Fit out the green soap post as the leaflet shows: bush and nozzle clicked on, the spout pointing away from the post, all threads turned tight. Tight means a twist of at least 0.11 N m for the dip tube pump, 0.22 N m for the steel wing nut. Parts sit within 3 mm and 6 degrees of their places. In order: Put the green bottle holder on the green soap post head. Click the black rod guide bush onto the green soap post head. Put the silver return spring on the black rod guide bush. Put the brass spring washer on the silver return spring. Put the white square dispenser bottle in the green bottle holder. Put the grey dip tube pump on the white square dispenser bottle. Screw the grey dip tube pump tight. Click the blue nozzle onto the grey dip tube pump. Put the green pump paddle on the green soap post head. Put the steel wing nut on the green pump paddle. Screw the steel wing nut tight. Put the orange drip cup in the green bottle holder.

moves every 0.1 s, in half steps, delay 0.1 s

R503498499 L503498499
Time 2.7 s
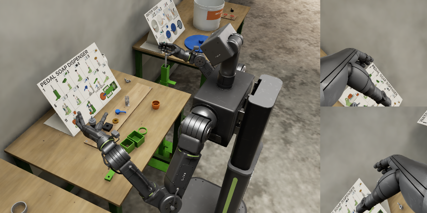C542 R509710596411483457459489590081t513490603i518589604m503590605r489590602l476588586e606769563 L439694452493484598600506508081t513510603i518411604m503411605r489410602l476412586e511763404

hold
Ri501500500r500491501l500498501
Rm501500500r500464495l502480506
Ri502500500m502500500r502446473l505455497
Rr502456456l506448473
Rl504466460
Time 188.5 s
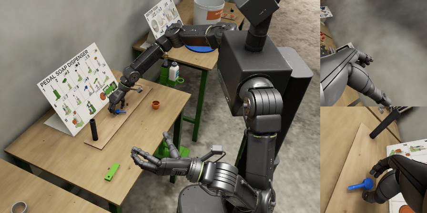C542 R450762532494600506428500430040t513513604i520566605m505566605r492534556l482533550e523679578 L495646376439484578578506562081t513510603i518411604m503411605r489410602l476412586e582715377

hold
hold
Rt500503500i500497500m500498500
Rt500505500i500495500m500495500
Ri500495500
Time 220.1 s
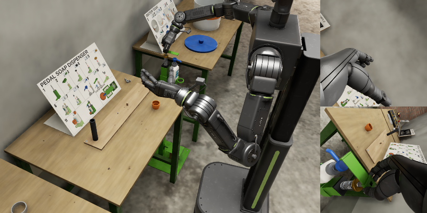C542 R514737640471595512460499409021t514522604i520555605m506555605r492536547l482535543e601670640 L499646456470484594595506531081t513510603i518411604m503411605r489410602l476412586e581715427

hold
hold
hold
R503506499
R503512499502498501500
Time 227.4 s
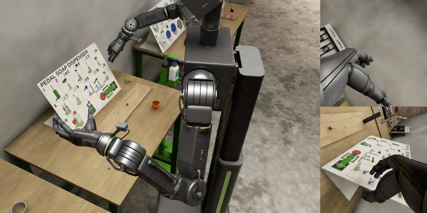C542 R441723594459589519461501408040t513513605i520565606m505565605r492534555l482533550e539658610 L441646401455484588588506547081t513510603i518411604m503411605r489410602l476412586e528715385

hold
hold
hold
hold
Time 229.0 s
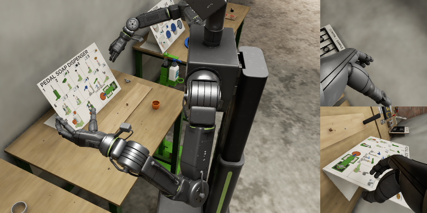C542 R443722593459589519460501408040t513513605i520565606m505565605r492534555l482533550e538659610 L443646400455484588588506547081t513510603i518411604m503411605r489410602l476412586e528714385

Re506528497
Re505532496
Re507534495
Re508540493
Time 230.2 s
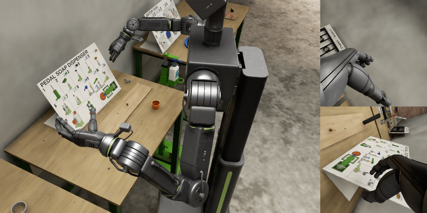C542 R443722593459589519461501408040t513513605i520565606m505565605r492534555l482533550e542679605 L442646400455484588588506547081t513510603i518411604m503411605r489410602l476412586e528714385

hold
R510508506497502496500t500503500i500497500m500497500
R520518513494506490500t500506499
R535536524489512483500t499502500m500498500
R544550532485516478500t500506499i500496499m500497499
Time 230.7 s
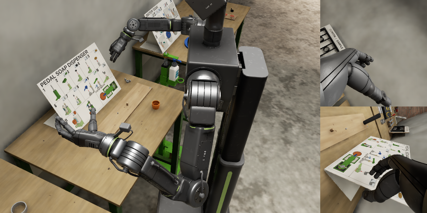C542 R444723594461590518459501409036t513515604i520563606m505563605r492534555l482533550e542679605 L442646400455484588588506547081t513510603i518411604m503411605r489410602l476412586e528714385

R550562534483518472500t500499500i500500499m501500500
R549570536483520470500i500501500
R543580533482522467500m500501501
R537588528479522468500
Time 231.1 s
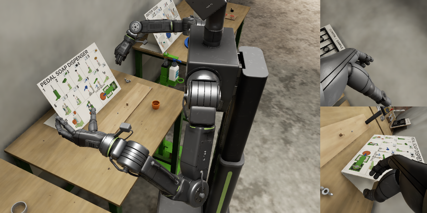C542 R452733599475596513451499413032t513517604i520562605m506562605r492534555l482533550e544680605 L443646400455484588588506547081t513510603i518411604m503411605r489410602l476412586e528714385

R526588519483520470500
R515582511485518473500
R507564504488514480500
R503546502492510486500
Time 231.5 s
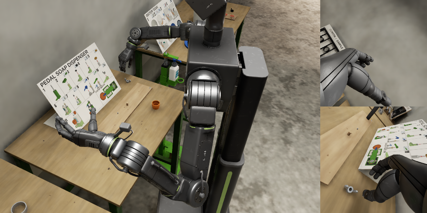C542 R457747603493600504441499419034t513516604i520563605m505563606r492534555l482533550e540686602 L442646400455484588588506547081t513510603i518411604m503411605r489410602l476412586e528714385

R503526499
hold
R501504498501500498500
hold
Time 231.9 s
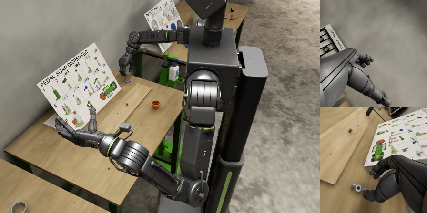C542 R457753603500600500438500422034t513516604i520563605m505563606r492534555l482533550e537690599 L442646400455484588588506547081t513510603i518411604m503411605r489410602l476412586e528714385

hold
hold
R503518499
R503538499
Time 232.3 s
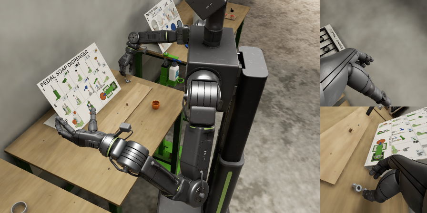C542 R457754603500600500438500422034t513516604i520563605m505563606r492534555l482533550e536690599 L442646400455484588588506547081t513510603i518411604m503411605r489410602l476412586e528714385

R503556499
R500564500
R500560500
R501550498
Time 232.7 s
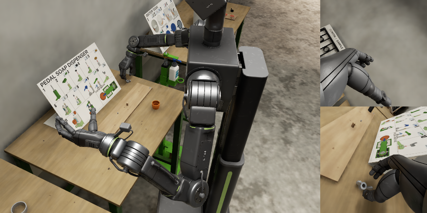C542 R457761603500600500438500422034t513516604i520563605m505563606r492534555l482533550e534694596 L442646400455484588588506547081t513510603i518411604m503411605r489410602l476412586e528714385

R503532499
R503516499
hold
hold
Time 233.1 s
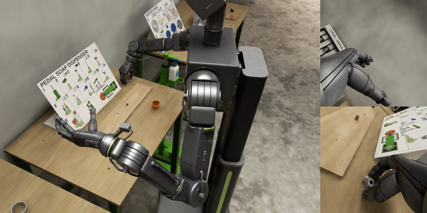C542 R457768603500600500438500422034t513516604i520563605m505563605r492534555l482533550e531697594 L442646400455484588588506547081t513510603i518411604m503411605r489410602l476412586e528714385

hold
hold
Rt500505500i500495500m500495500
hold
Ri500495500m500495500
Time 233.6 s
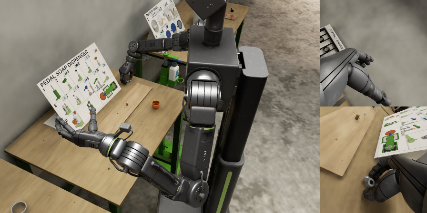C542 R457768603500600500438500422030t513518604i520561605m505561605r492534555l482533550e531697594 L442646400455484588588506547081t513510603i518411604m503411605r489410602l476412586e528714385

Rt500503500i500495500m500495500
R503500499t500503500i500494500m500495500
Ri500494500m500495500
Rt500503501i500494500m500495500
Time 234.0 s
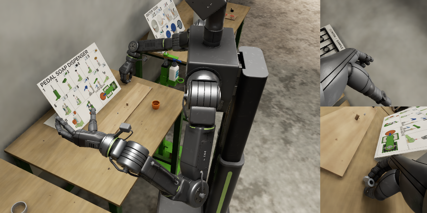C542 R457768603500600500438500422020t513522604i520555606m505554605r492534555l482533550e531697594 L442646400455484588588506547081t513510603i518411604m503411605r489410602l476412586e528714385

Rt500503501i500493500m500495500
Rt499504500i500493500m500495500
Rt499506499i500492499m500494499
Rt500502499i500493499m500500499
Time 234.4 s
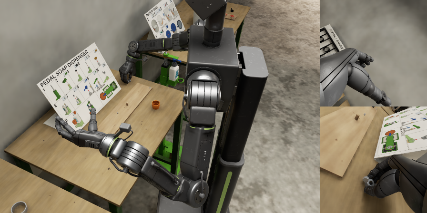C542 R457768603500600500438500422013t513524605i520549606m505550606r492534555l482533550e531697594 L442646400455484588588506547081t513510603i518411604m503411605r489410602l476412586e528714385

Rt501508498i499496498m500497498
Rt502514496i498495497m500495497r500500498l500500498
Rt502519494i498493497m500492497
R502490501t502517495i498492497r500500497
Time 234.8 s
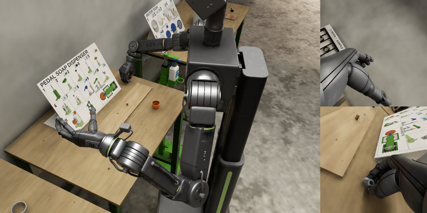C542 R457768603500600500438500422010t512526605i520548606m505549605r492534554l482533549e531697594 L442646400455484588588506547081t513510603i518411604m503411605r489410602l476412586e528714385

R500472500i498491497l500500498
R497452501501502503500t502515495m499492496r500500498
R496440500503502506500r500500498l501500498
R493428501510502515500
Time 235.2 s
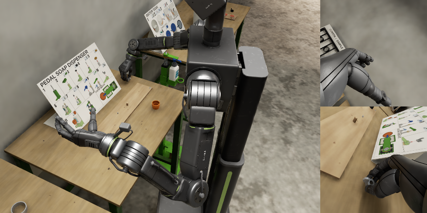C542 R457764603500600501437500422009t512527604i521548606m505549605r492534552l482533547e533695595 L442646400455484588588506547081t513510603i518411604m503411605r489410602l476412586e528714385

R488412500518502526500t503515495r500500498l500501498
R484394500523504536500e565438543
R480378498526504540500r500500498l500500498
R479376497526504540500
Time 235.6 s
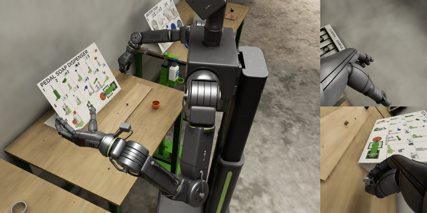C542 R454749604485598512436500423009t513527605i521548606m505549605r492534550l482534545e541689600 L442646400455484588588506547081t513510603i518411604m503411605r489410602l476412586e528714385

R479382497523502536500r499501498l500501499
R481400496519502531500
R486422497516500525500
R491448495509500517500
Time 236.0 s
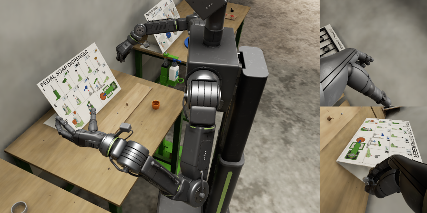C542 R450732605469592524435498424009t513527605i521548606m505549605r492534548l482535543e549676606 L443646400455484588588506547081t513510603i518411604m503411605r489410602l476412586e528714385

R497472498504500509500
Rr500501499l500500499
hold
hold
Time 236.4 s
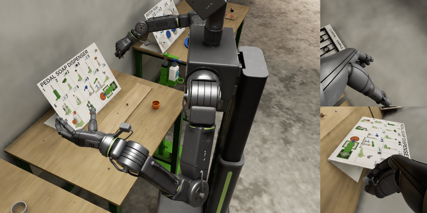C542 R449726605462588528435496424009t513527605i521548606m505549605r491535547l482535543e551671608 L442646400455484588588506547081t513510603i518411604m503411605r489410602l476412586e528714385

hold
B496501500
B484506500
B470511500
B459515500
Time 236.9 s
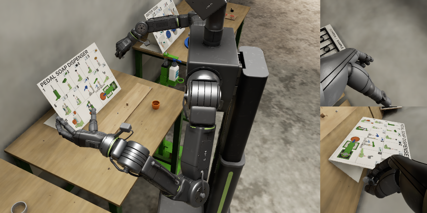C542 R450727604463589527435496424009t513527605i521548606m505549605r491535547l482535542e553671607 L443646400455484588588506547081t513510603i518411604m503411605r489410602l476412586e531714384

B455516500
B459515500
B471510500
B486504500
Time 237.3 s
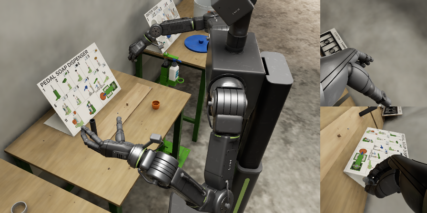C542 R470725594462588528435496424009t513527605i521548606m505549605r491535547l482535542e570671598 L464645390455483588588507547081t513510603i518411604m503411605r489410602l476412586e548714376

B494495500
R487508507 B491486500
B482475500
B473466500
